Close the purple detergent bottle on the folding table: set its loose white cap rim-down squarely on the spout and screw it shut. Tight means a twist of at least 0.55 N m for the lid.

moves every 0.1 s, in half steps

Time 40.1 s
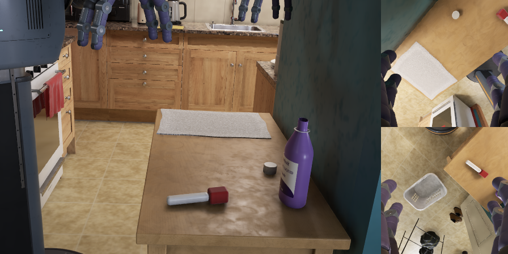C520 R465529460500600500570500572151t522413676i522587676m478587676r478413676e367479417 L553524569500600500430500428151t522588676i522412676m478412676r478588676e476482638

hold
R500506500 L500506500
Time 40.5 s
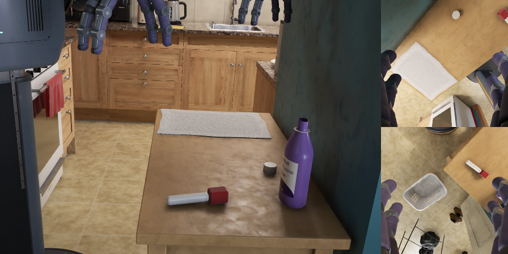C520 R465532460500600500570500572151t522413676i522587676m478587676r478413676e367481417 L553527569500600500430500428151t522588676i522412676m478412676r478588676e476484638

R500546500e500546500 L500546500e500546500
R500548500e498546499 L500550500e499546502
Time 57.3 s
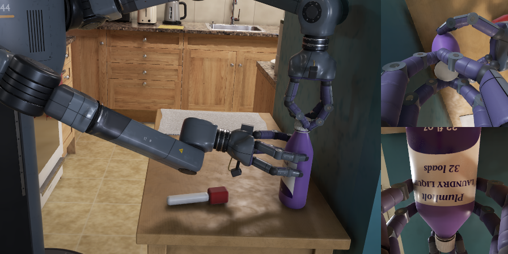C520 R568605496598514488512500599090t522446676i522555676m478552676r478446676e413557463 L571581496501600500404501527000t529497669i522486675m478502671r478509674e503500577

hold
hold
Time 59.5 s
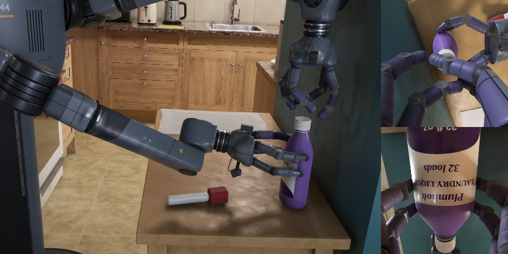C520 R568605496599513490510500599089t522446676i522555676m478551676r478446676e413557462 L570573496501600499404501529004t523486663i522462676m478522657r478534674e502497577

Lr500506502
Li500499500
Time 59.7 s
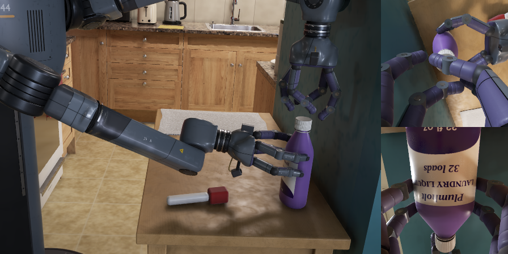C520 R569605496599513490511500599089t522446676i522555676m478552676r478446676e413557462 L571573496501600499404501529005t523486663i522462676m478523656r478538675e502497577

hold
R498498499
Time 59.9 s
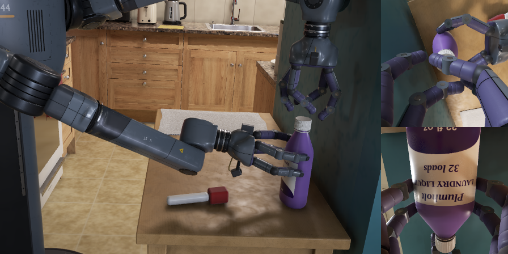C520 R569605496599514490511500599089t522446676i522555676m478551676r478446676e413557462 L571573496501600500404501529005t523486663i522461676m478523656r478539676e502497577

hold
L500500500
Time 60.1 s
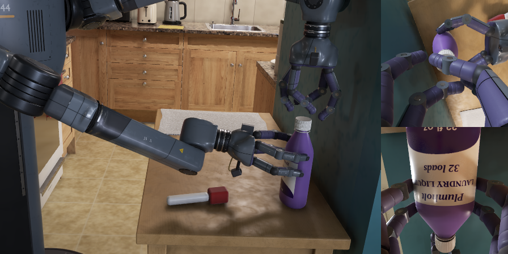C520 R569605496599514490511500599089t522446676i522555676m478551676r478446676e413557462 L571573496501600500404501529005t523486663i522461676m478523656r478539676e502497577

hold
hold
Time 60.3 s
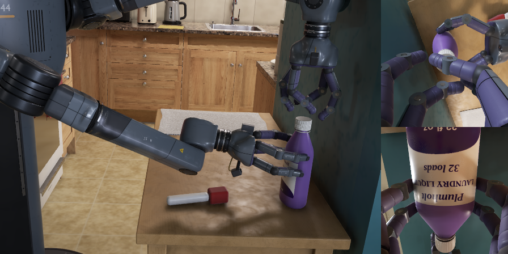C520 R569605496598514489511500599089t522446676i522555676m478551676r478446676e413557462 L571573496501600500404501529005t523486663i522461676m478523656r478539676e502497577

Rt500528496i500460493m500460492r500542492 L498490499t500508504i500508500m500491506r500491500
Rt500513499i500482499m500481498r500519498 L497480500t499540513i500511500m500452520r500489500
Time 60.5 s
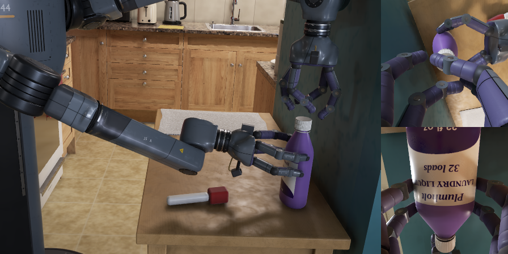C520 R569605496599514489511500599090t522446676i522555676m478552676r478446676e413557462 L571572496501600500404501529006t523490665i522465676m478519659r478535676e502497577

Rt500499500i500500501m500500501r500500501 L494472501t499545512i500502500m500444519r500498500
R497498500t500498500i500501500m500501500r500498500 L490468503i500493500r500507500
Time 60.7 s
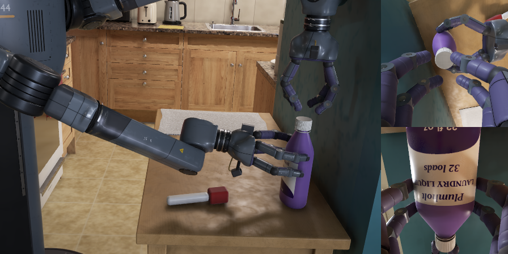C520 R569605496599514489511500599093t522444676i522557676m478553676r478444676e413557462 L570569496501600499404501529037t522524676i522468676m478480675r478532676e501495578

R483496502t500497500i500502500m500502500r500497500 L485464503t500522501i500491500m500472503
R466494501t500497500i500503500m500503500r500497500 L479464504
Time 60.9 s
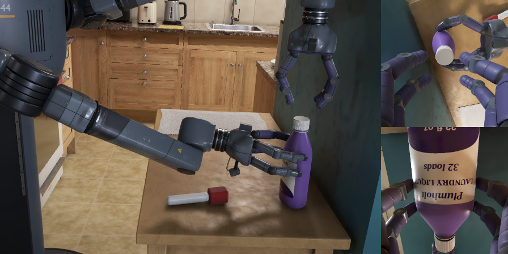C520 R566605496598514489511500599095t522443676i522558676m478554676r478443676e412556461 L568565497501600499404501529055t522535676i522461676m478466676r478538676e501494579

R449490504t500492500i500509500m500512500r500491500 L472468506
R438488505t500484500i500516500m500520500r500484500 L468474508
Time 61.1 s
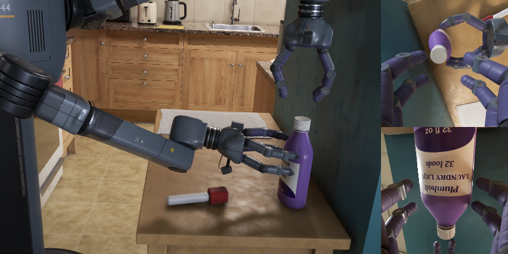C520 R560603497598514489511500599105t523438676i522563676m478561676r478438677e410556455 L565562498501600499404501529060t522539676i522460676m478462676r478539676e500492581

R429488506t500485500m500518499r500485499e473486444 L468478508
R427488506i500509499m500510499e472482445 L469484507m500499500
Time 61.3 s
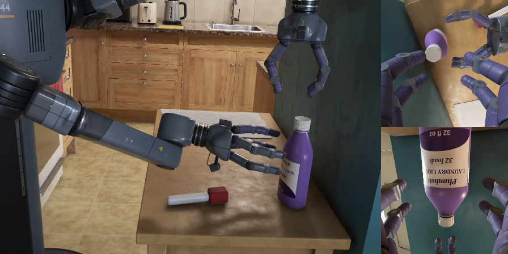C520 R552602497598514489511500599126t523427676i522572676m478573676r478428676e407554449 L562559499501600499404501529060t522540676i522460676m478461676r478540676e499490584

R432488506t500496500m500503500 L476490504
R439492506t500499500r500499500 L483492502
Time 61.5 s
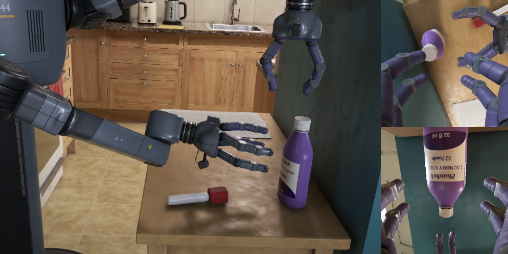C520 R546601498598514489511500599129t523425676i522574676m478575676r478426676e404552443 L560559499501600499404501529060t522540676i522460676m478461676r478540676e498489586

R454492504 L492496501
R468494503
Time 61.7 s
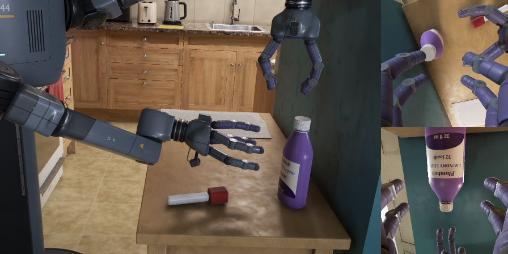C520 R540600498598514489511500599130t523425676i522574676m478575676r478425676e401552440 L558558499501600500404501529060t522540676i522460676m478461676r478540676e498489587

R483498502
hold
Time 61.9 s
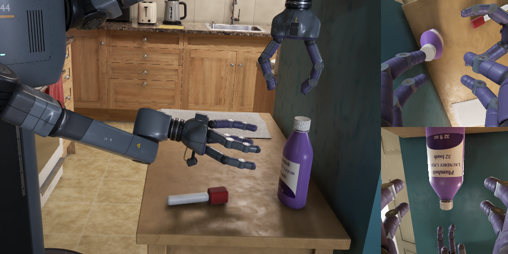C520 R539600499598514489511500599130t523425676i522574676m478575676r478425676e400552438 L559558499501600500404501529060t522540676i522460676m478461676r478540676e498489587

hold
hold
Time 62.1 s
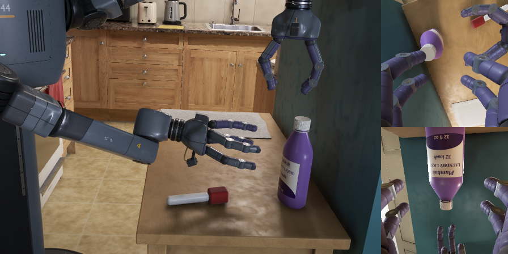C520 R539600499598514489511500599130t523425676i522574676m478575676r478426676e400552439 L559558499501600500404501529060t522540676i522460676m478461676r478540676e498489587

hold
hold
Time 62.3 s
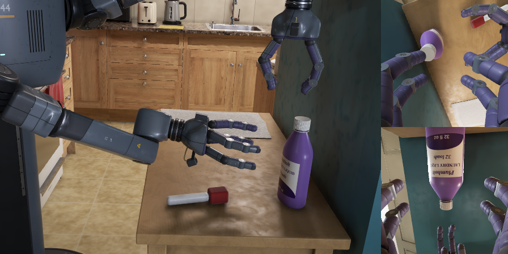C520 R539600499599514489511500599130t523425676i522574676m478575676r478426676e400552439 L559558499501600500404501529060t522540676i522460676m478461676r478540676e498489587

hold
hold
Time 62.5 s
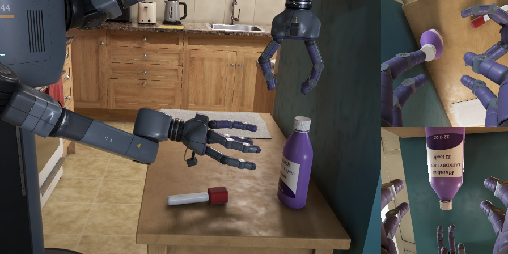C520 R539600499599514489511500599130t523425676i522574676m478575676r478426676e400552439 L559558499501600500404501529060t522540676i522460676m478461676r478540676e498489587

hold
hold
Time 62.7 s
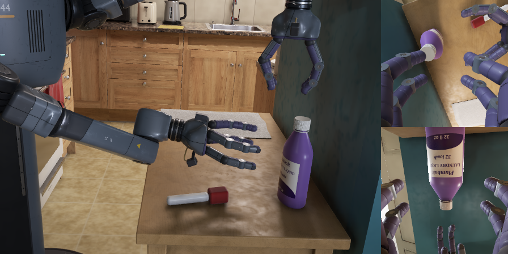C520 R539600499599514489511500599130t523425676i522574676m478575676r478426676e400552439 L559558499501600500404501529060t522540676i522460676m478461676r478540676e498489587

done
